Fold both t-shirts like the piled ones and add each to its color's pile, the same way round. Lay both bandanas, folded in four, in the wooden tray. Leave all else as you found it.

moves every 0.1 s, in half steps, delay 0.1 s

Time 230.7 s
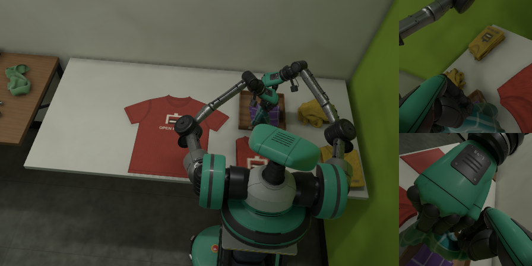C555 R590815523501599511400500509000t516540624i522549625m504547626r487547622l473549609e650788449 L587816499501600510400500508000t514459623i521455624m503451626r488453622l473451609e496799459

R556502523510500498500 L556502523514500499500
R558502525512502498500 L556502523514500499500
R556500523512500500500 L556500523512500500500
R556502523512500500500e522496489 L556500523512500498500
R554502523512500500500 L556502523512502498500
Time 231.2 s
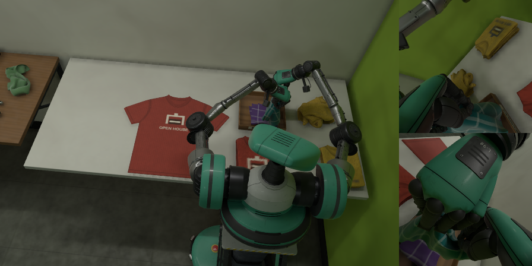C555 R604816529502598520400500509000t516540624i522549625m504547626r487547622l473549609e655789446 L601816505501598520400500508000t514459623i521455624m503451626r488453622l473451609e508797461

R556502525512502498500 L556504523514502497500
R554504525512502500500 L556504525514500499500
R556506525512500500500 L556504525514500499500
R556508525512500500500 L556506525512500498500
R554510525512500500500 L554510523512500498500e544486495
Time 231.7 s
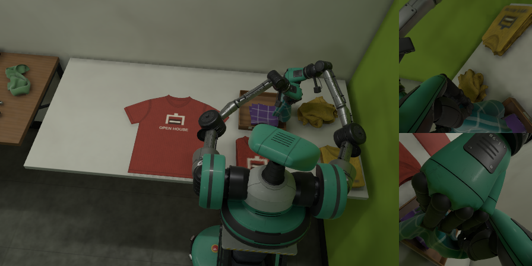C555 R619817536503595530400500509000t516540623i522549625m504547626r487547622l473549609e659789444 L616817512502595530400500509000t514459623i521455624m503451626r488453622l473451609e521794462

R546520523512502498500 L545518521512500498500e536484497
R537532519510502498500 L537528519512500500500e524486497
R519544510 L519544510e506494501
R501556506502500500500 L501554504e488506502
R484554503 L482556504e474520501
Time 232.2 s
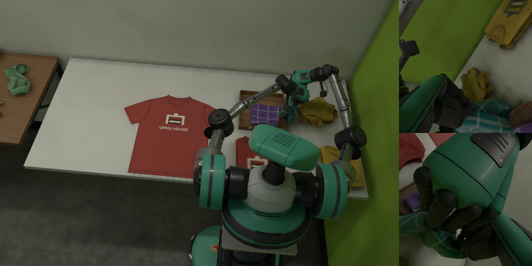C555 R628825540504593537400500510000t516540623i522549625m504547626r487547622l473549609e660791443 L625825517503593537400499509000t514459623i521455624m503451626r487452622l473451609e530791461

R470550502 L470552502500500498500e465528501
R456538503 L456538503
R446530503 L447528503
R444524504 L444524504
R444526506 L444526506
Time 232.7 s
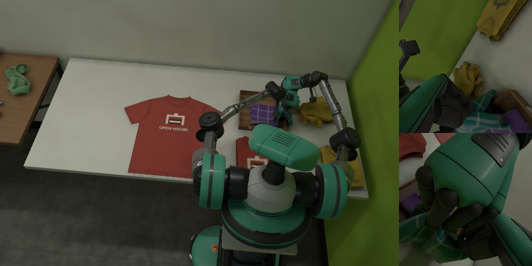C555 R618835542504593537400500509000t516540623i522549625m504547626r487547622l473549609e657796444 L615835518504593537400500509000t514459623i521455624m503451626r487452622l473451609e520796461

R446528505 L446528505
R446530505 L446530505
R447530503 L446530505
R446530503e471504510 L446530505
R446530503 L446530505
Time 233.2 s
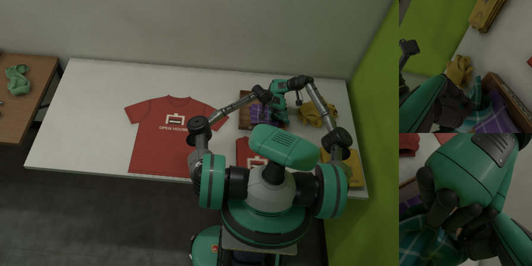C555 R605843543504593537400500509000t516541623i522549625m504547626r487547622l473549609e650800446 L602843519504593537400500509000t514459623i521455624m503451626r487452622l473451609e508802460

R448530505 L446530505
R447532503 L446532503
R446530505 L446530505
R444530506 L446530505
R446528503 L446528505
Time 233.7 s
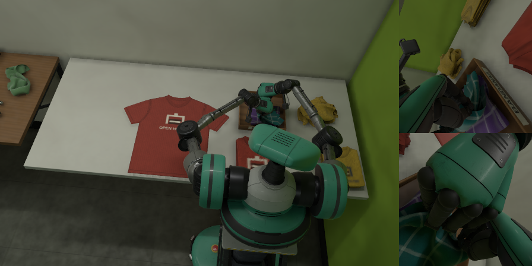C555 R591851544503593537400500509000t516541623i522549625m504547626r487547622l473549609e641801449 L588851520504593537400500509000t514459623i521455624m503451626r487452622l473451609e497806457

R449524502 L450524504
R458520503 L458520503
R466516503 L467516501
R476510503 L476512501
R488504500
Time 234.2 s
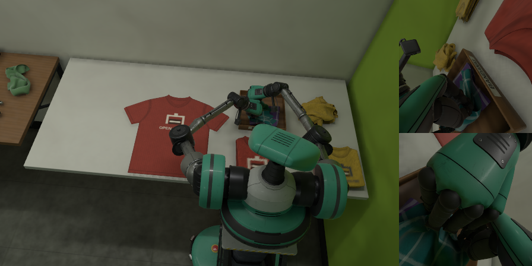C555 R580857545504593537400500509000t516541623i522549625m504547626r487547622l473549609e630802450 L577857521504593537400500509000t514459623i521455624m503451626r487452622l473451609e490809453

L496500501
hold
hold
Rt504535480i496477488m501489493 Lt506466481
Rt502525488i498486493m500496496r499506500l498505501 Lt504475488i498510494m501506495r499495500l499495500
Rt500503497i499506500m500510499r500513501l498510501 Lt502497498i500493500m501491498r500490500l499488501
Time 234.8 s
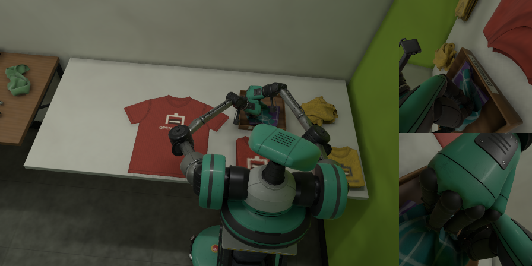C555 R579857545503593538400500509000t516541623i522549625m504547626r487547622l473549609e629802450 L576857522504593537400500509000t514459623i521455624m503451626r487452622l473451609e489809453

Rt499487501i501515500m500519500r500515500l499517501 Lt501514502i500481502m501486500r499482500l499482501
Rt500482501i503517500r500516500l501516500 Lt501519502i499481501m501483500r501487500l501483500
Rt500483502i502514499m501513500r500511499l502508499 Li499485501r501491499l501490499
Rt500493501i500506500m500505500l501505499 Lt500507500m500494500r501495499
Lt500501500i500498500m500499500
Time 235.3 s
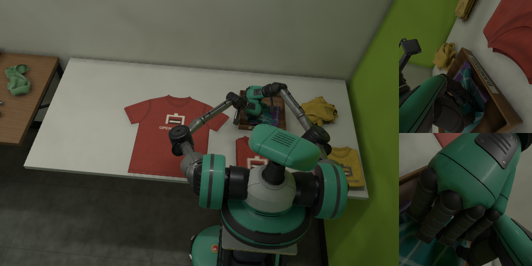C555 R579857545503593538400500509026t515526624i521568625m504566625r487567622l472568609e629802450 L576857522504593537400500509025t515474624i521434626m504433625r488435622l472430610e489809453

Rt500501500i500499500
hold
Ri500499500
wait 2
R498482500 L498482498
R496460499 L496462499
R499434496 L491436498
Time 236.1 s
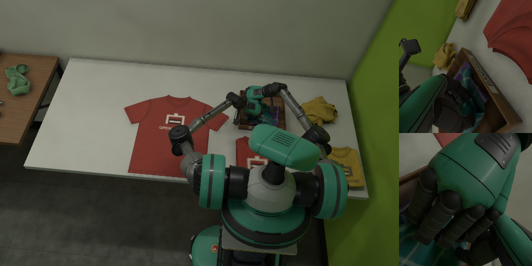C555 R579856545503593538400500509029t515525624i521568625m504569625r487569621l472571609e629802450 L576856521504593537400500509028t515475624i521432626m504432625r488431621l472429609e489809453

R509422492 L488422492
R523418485e553474499 L480418484
R536424476498502500500e566476494 L473424477500498500500
R550438467496510501500 L464438473496490501500
R555446462492518502500 L457448470494480501500
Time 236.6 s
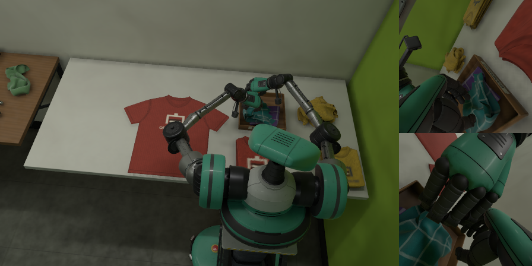C555 R582838542504593538400500510029t515525624i521568625m504569625r487569621l472571609e640797450 L572838519504593537400500509028t515475624i521432626m504432625r488431621l472429609e483802453

R558458463490526502500 L455458473492472500500
R552466467490530502500 L460466476490468500500e462476483
R545478472490532502500 L465476481489466498500
R542482475488532502500 L468482484489466498500
R538484478488532502500 L471486488489466498500
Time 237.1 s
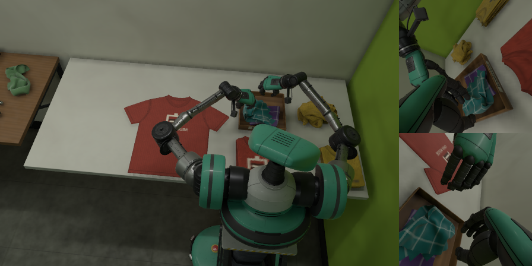C555 R596828533509595530405499531029t515525624i521568625m504569625r487569621l472571609e657795444 L561828512496595531401500485028t515475624i521432626m504432625r488431621l472429609e472797448

R538486478491532504500 L473486487489466498500
R536488478491530504500 L475488487489468496500
R534490479491530506500 L475490489491468496500
R533490481491532506500 L476492491491466496500
R533494481491532506500 L476494491491466496500
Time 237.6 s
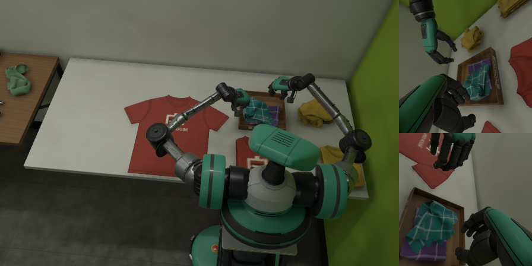C555 R605825527512597519417500556029t515525624i521568625m504569625r487569621l472571609e666794439 L554825509491598520410501457028t515475624i521432626m504432625r488431621l472429609e467795445

R533494481491532506500e527490480 L474494491491466496500
R533496481493532506500 L476494491492466493500
R533494481493532506500 L476494491492466493500
R531496481493530508500 L478496490492466493500
R531496483494530509500 L476498491492466493500
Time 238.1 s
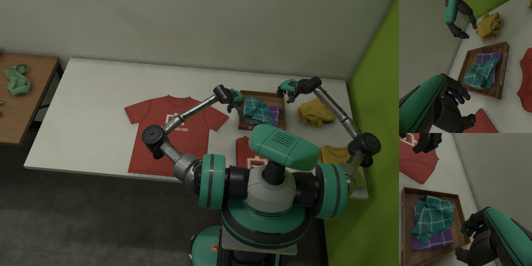C555 R614824522511599509437500577029t515525624i521568625m504569625r487569621l472571609e673792434 L548824506491599510427501432028t515475624i521432626m504432625r488431621l472429609e464794442

R531498483494532509500 L476498493492468493500
R531498481493532508500 L478498490494468491500
R531498481495532507500 L478498492494466491500e485492487
R527498484495528507500 L478498492494470493500
R526500486497524507500 L480498494497474495500
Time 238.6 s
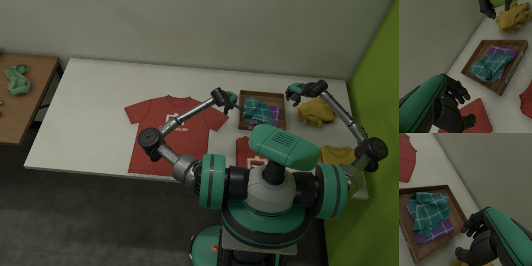C555 R621823517504600502460500592029t515525624i521568625m504569625r487569621l472571609e678792428 L542823504497600503451500413028t515475624i521432626m504432625r488431621l472429609e460793438

R518500490497518505500 L487500495497480495500
R512500491499514504500 L491500496497486496500
R505498495 L496498499500492498500
hold
L500500500
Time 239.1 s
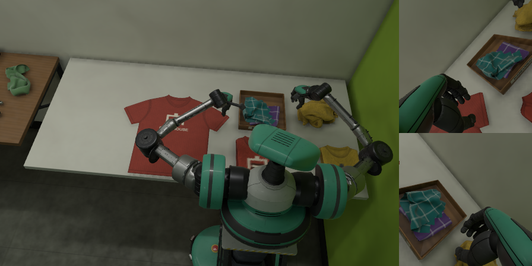C555 R625823514500600500475500597029t515525624i521568625m504569625r487569621l472571609e681792425 L539823502500600500465500406028t515475624i521432626m504432625r488431621l472429609e458793436

hold
hold
B498502500
B495506500
B492510500
L495498497500500500500 B489515500
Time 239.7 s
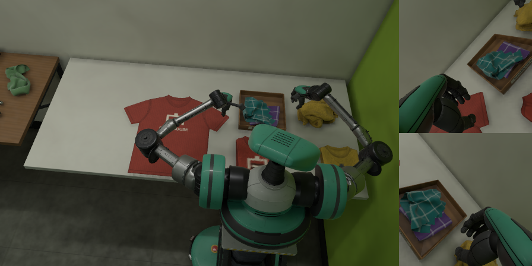C555 R625823514500600500475500597029t515525624i521568625m504569625r487569621l472571609e680792424 L538823502500600500465500406028t515475624i521432626m504432625r488431621l472429609e457793436

B485519500
B481524499
B478527499
B476531499
B473534500
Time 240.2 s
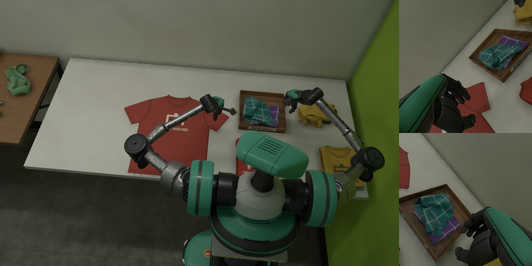C555 R614823507500600500475500597029t515525624i521568625m504569625r487569621l472571609e669792417 L527823495500600500465500406028t515475624i521432626m504432625r488431621l472429609e447793429

B471538500
B468541499
B467543499
B465545499
L500498498 B464546500
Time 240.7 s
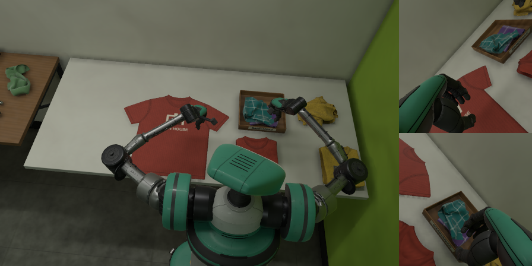C555 R593823493500600500475500597029t515525624i521568625m504569625r487569621l472571609e649792403 L507823482500600500465500406028t515475624i521432626m504432625r488431621l472429609e426793416

B462547499
B462548499
B462549499
B462548500
B463547499
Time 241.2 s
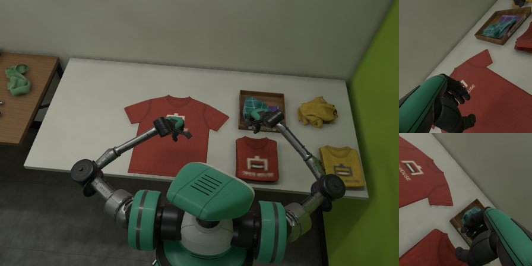C555 R568823476500600500475500597029t515525624i521568625m504569625r487569621l472571609e623792386 L481823465500600500465500406028t515475624i521432626m504432625r488431621l472429609e401793399

B464546499
B465545499
B466543500
B468541499
B470539499
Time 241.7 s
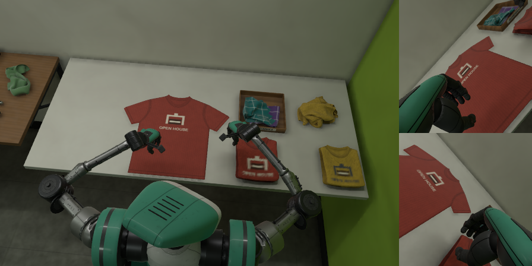C555 R543823460500600500475500597029t515525624i521568625m504569625r487569621l472571609e599792370 L457823449500600500465500406028t515475624i521432626m504432625r488431621l472429609e376793384

B472536499
B475532500
B478528500
B481524500
B484520500
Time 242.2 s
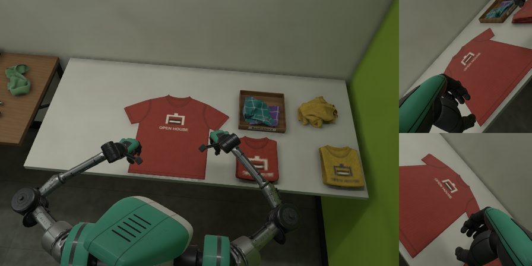C555 R525823448500600500475500597029t515525624i521568625m504569625r487569621l472571609e580792358 L438823437500600500465500407028t515475624i521432626m504432625r488431621l472429609e357793372

B487516500
B491511499
B495507499
hold
hold
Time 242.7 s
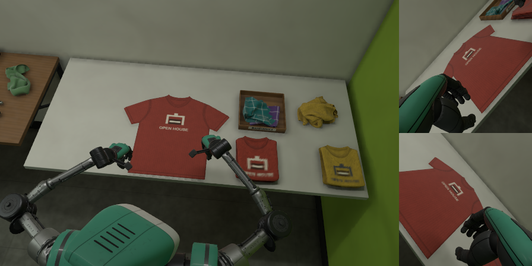C555 R517823442500600500476500597029t515525624i521568625m504569625r487569621l472571609e572792353 L430823432500600500464500407028t515475624i521432626m504432625r488431621l472429609e350793367

hold
hold
hold
hold
hold
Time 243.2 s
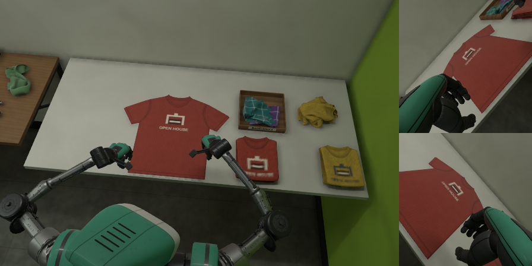C555 R517823443500600500476500597029t515525624i521568625m504569625r487569621l472571609e572792353 L430823432500600500464500407028t515475624i521432626m504432625r488431621l472429609e349793367

R498504490504504501500t500499500i500502500m500501500r500501500l500502500 L499502496504496499500i500499500m500499500r500499500l500499500
R494506479511510502500t500493500i500507500m500507500r500507500l500507500 L498506492509492496500t500506500i500493500m500494500r500493500l500493500
R491512465517516503500t500488500i500512500m500512500r500512500l500511500 L497512486517488494500t500512500i500488500m500488500r500488500l500488500
R487516458523518503500t500484500i500516500m500516500r500514501l500516500 L494516483523486493500t500516500i500484500m500484500r500486501l500484500
R484524454525520503500t500485500i500514500m500514500r500514500l501512500 L494522483525486493500t500515500i500486500m500485500r500486500l500487499
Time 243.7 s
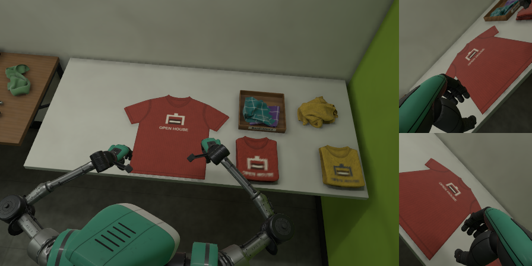C555 R516824439499600507482493598042t515519624i521575625m504575625r487576621l472578609e575793349 L430824431502600506469507405040t515480624i521425626m504425625r488425621l472422610e347793364

R484526454527520503500 L494526483525486493500t500510500
R487530458527518503500l500502499 L497530484527486494500r500495500l500497499
R487532460529518502500l500502499 L497530486527486494500
R486536462529516500500 L497534486527486494500i500499500
R487536466528514498500l499503499 L498536488529488494500
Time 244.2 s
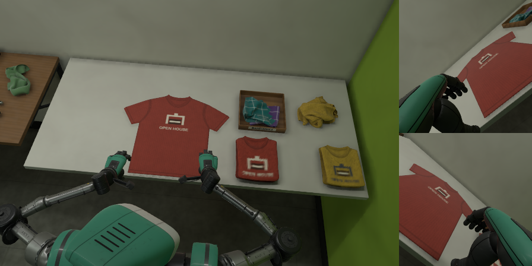C555 R512831429499595531498469595070t515504624i521589626m504589625r487590621l473588609e580798338 L429831428505595530482530406069t515496625i521411626m504411625r488410622l472409609e343797357

R490540469530512498500 L498538490530490496500
R492542473532512497500 L498540492532492497500
R493544477532510497500 L500542492532494497500
R497546484532506497500 L498546492532494497500
R498548488534504497500e491534488 L499546496534496497500
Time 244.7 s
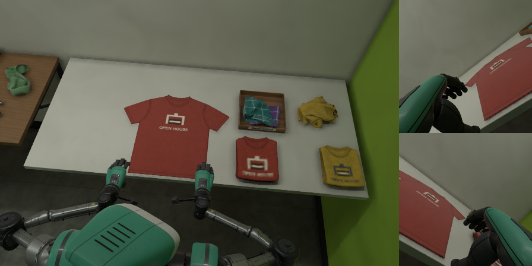C555 R509840422504584555507445583070t515504624i521589625m504589625r487590621l473589609e579806332 L429840426506584554491555417070t515496625i521411626m504411625r488410622l472408608e343804352

R498552492534502495500 L500550498534498497500e511534492
R499554494534500495500 L500554500534500497500
R501556496534500495500 L500556500534500497500
R499560494534500497500 L500562500532500497500
R499560496534500497500 L500562502532500497500
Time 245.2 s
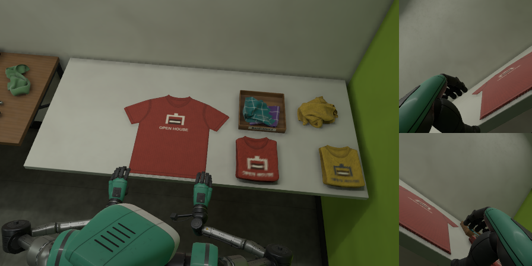C555 R509853420507564576506423564070t515504624i521589625m504589625r487590621l473589609e575816329 L429853426507564576494577436070t515496625i521411626m504411625r488410622l472408608e346814349

R499558496530500496500 L500558502530500498500
R500552498526500497500 L500552502526500499500
R500540498520500498500 L500540502520500498500
R500528498514500499500 L500528502514500499500
R500514498 L500514502
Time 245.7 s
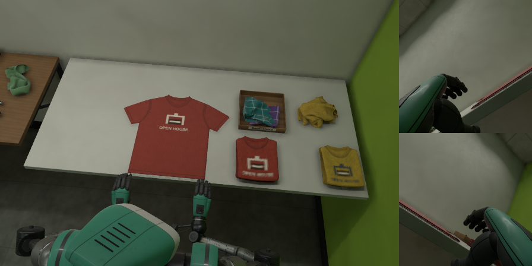C555 R509866420508544590504410543070t515504624i521589625m504589625r487590621l473589609e568826329 L429866427508544590496590457070t515496625i521411626m504411625r488410622l472408608e354825349

R500504500502500500500 L500504502502500500500
hold
hold
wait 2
R501500506 L499498504
R500500512 L500498512
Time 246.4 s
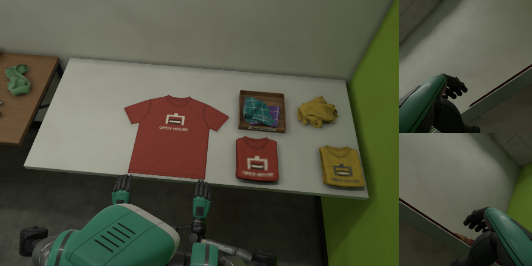C555 R509867420508541591504409541070t515504624i521589625m504589625r487590621l473589609e567828330 L429867427508541591496591459070t515496625i521411626m504411625r488410622l472408608e355827349

R502500520 L502500520
R501500524 L503502524e507498515
R503500526 L501502526
R504500528 L502502528
R502502528 L502504528
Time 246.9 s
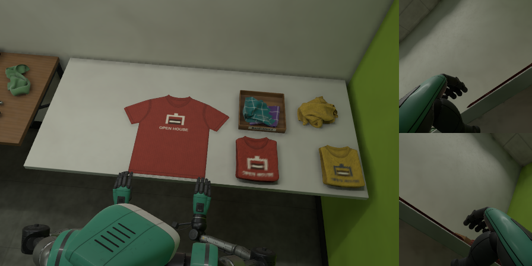C555 R509868425508541591504409541070t515504624i521589625m504589625r487590621l473589609e565828332 L429868432508541591496591459070t515496625i521411626m504411625r488410622l472408608e357827352

R502504528e492500518 L504502528
R501504526 L501504526
R503504526 L503506526
R503508524 L503508526
R503510524 L503510524
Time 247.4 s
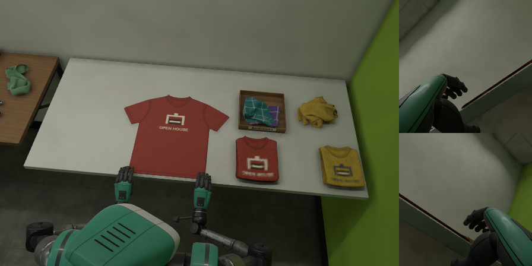C555 R510869432508541591504409541070t515504624i521589625m504589625r487590621l473589609e563829335 L430869440508541591496591459070t515496625i521411626m504411625r488410622l472408608e360828354

R503514522 L500514520
R499518516 L501520516
R500520510 L500522510
R500520502 L501520504
R500516500 L502516500
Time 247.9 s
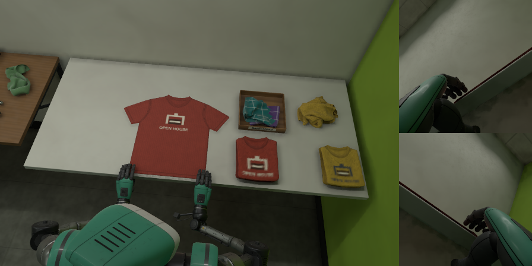C555 R510873437508541591504409541070t515504624i521589625m504589625r487590621l473589609e560830338 L430873444508541591496591459070t515496625i521411626m504411625r488410622l472408608e363830356

R500512498 L500512498
R500506500
hold
Lm500501500
Li500502500
Lm500502500
R500504500i500499500 L500504500
R500508500 L500508500i499503500
